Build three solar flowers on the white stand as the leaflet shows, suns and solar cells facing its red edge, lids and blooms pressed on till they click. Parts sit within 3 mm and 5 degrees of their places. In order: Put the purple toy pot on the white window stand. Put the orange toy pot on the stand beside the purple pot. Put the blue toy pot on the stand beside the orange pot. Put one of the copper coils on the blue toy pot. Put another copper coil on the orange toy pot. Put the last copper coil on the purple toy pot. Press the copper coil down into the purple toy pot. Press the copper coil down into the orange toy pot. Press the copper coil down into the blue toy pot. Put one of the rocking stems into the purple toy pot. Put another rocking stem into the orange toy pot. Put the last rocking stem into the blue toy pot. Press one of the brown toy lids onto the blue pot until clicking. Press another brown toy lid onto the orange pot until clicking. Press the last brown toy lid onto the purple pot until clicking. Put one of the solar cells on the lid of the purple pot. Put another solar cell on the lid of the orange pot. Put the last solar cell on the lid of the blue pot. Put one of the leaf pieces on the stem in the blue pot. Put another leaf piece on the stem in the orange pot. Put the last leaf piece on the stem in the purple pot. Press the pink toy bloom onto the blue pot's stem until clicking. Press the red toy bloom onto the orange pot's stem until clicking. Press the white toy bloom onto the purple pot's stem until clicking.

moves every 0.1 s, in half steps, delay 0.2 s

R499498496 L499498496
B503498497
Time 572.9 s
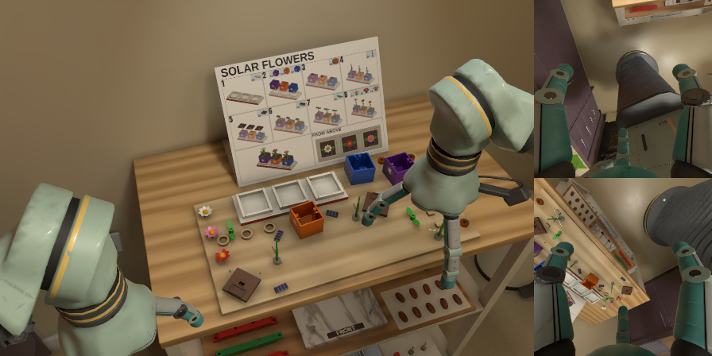C547 R557636351500600500424500435142t500418647i571541647m429541647e617601322 L462629301500600500576500565142t500582647i571459647m429459647e420588248

B509491489
B518482479
B527473468
B535465459
R506502509 B541459451
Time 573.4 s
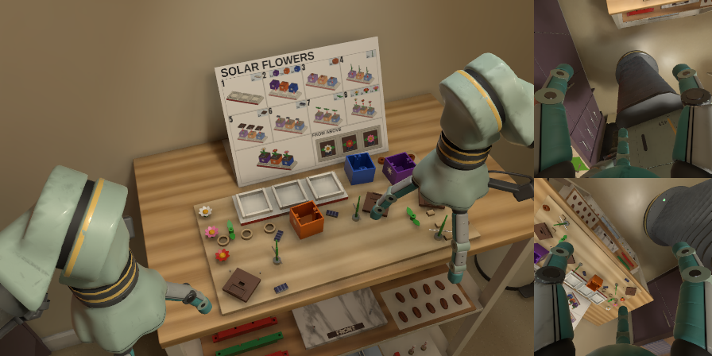C547 R562635355500600501421500438142t500418647i571541647m429541647e620601324 L465628308500600500578499562142t500582647i571459647m429459647e421588256

B545454446
B547452443
B547451443
B545453445
B542457449
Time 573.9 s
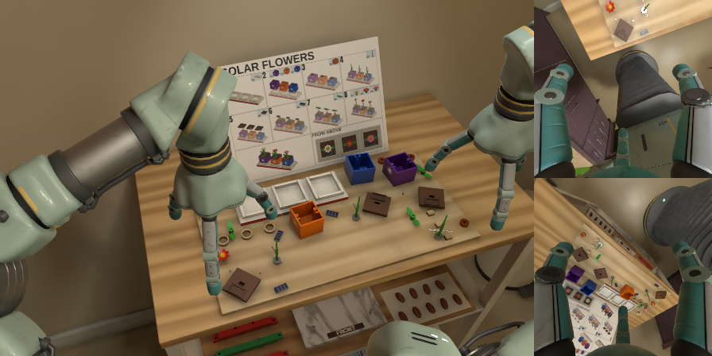C547 R590636378500600500411500454142t500418647i571541647m429541647e639601335 L486629350500600500588500547142t500582647i571459647m429459647e432588302

B537462455
B531469463
B523478473
B513487484
hold
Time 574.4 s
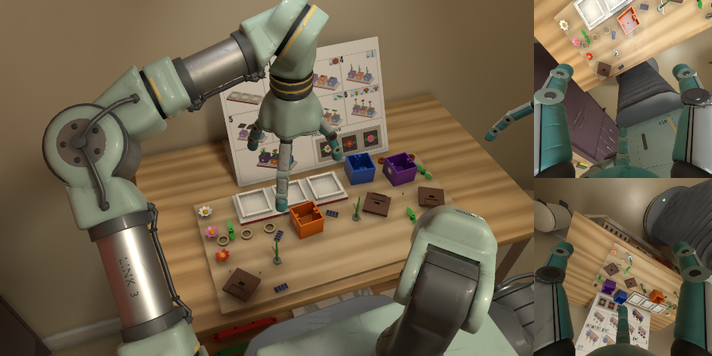C547 R618637393499600500405499468142t500418647i571541647m429541647e660601342 L511629382500600499595500532142t500582647i571459647m429459647e449588345

hold
hold
hold
hold
hold
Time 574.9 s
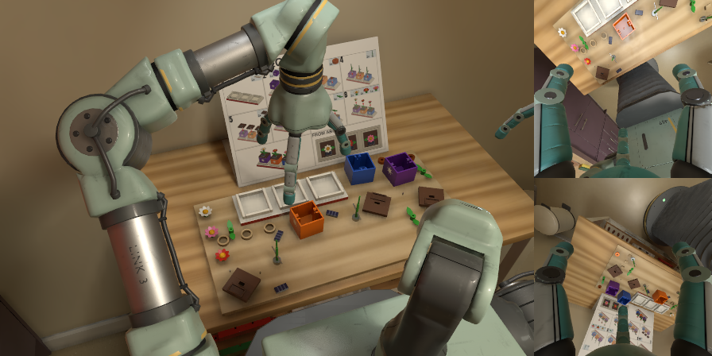C547 R620635392500600501405500470142t500418647i571541647m429541647e664601342 L512628383500600500595500530142t500582647i571459647m429459647e453588351

hold
hold
hold
hold
hold
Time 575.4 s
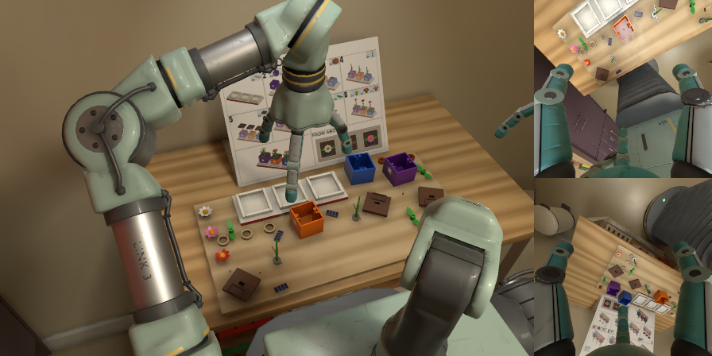C547 R621636393500600500405500470142t500418647i571541647m429541647e664601343 L513629384500600500595500530142t500582647i571459647m429459647e453588352

hold
R500498498
hold
hold
hold
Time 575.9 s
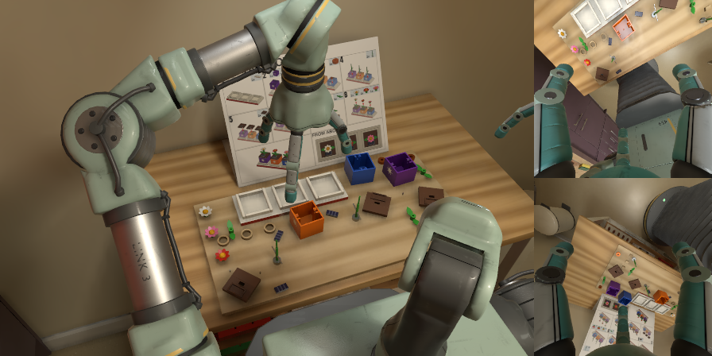C547 R621636393500600500405500470142t500418647i571541647m429541647e664601343 L513629384500600500595500530142t500582647i571459647m429459647e453588352

hold
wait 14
R499498496
R503500495500500502500
R508504497501498504500
R513508496
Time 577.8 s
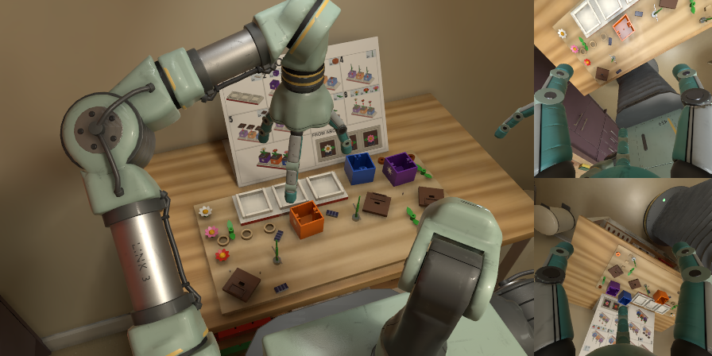C547 R621636393500600500405500470142t500418647i571541647m429541647e664601343 L513629384500600500595500530142t500582647i571459647m429459647e453588352

R517512495501496506500
R519516495499496508500e514524489
R521520494500494510500e518530487
R524524496500492510500e518534489
R522530496500488512500e521542490
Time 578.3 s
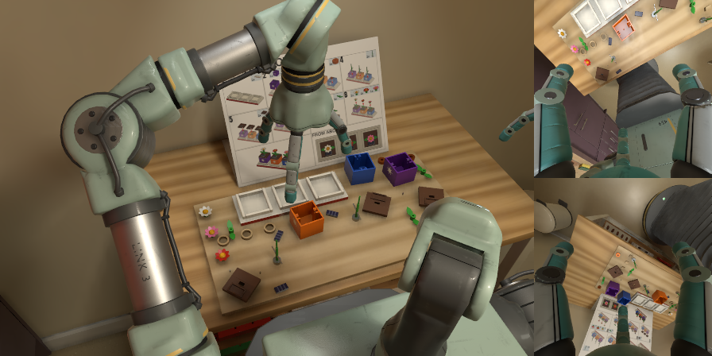C547 R624639393495600500405495468142t500418647i571541647m429541647e667607340 L513629384500600500595500530142t500582647i571459647m429459647e453589352

R520536499500486512500
R516540499500484514500
R512544502500482514500
R507548505501478516500
R499550508501474516500e513564514
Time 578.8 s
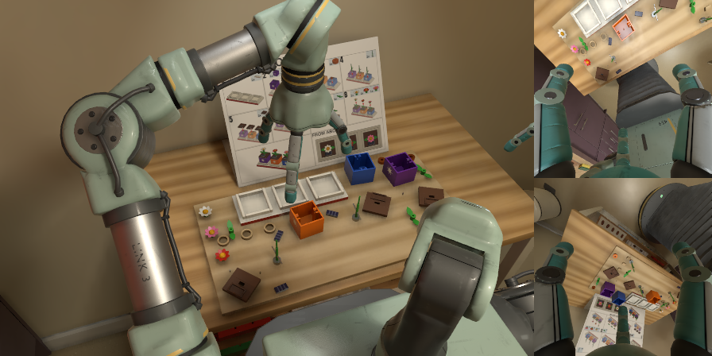C547 R628647393485599499410486459142t500418647i571541647m429541647e672618339 L513629384500600500595500530142t500582647i571459647m429459647e453588352

R490550512503470516500e508566523
R480550516503468516500e503568532
R470550517505464515500e498566539
R463548520504462513500e494562548
R455544524506458511500e487556553
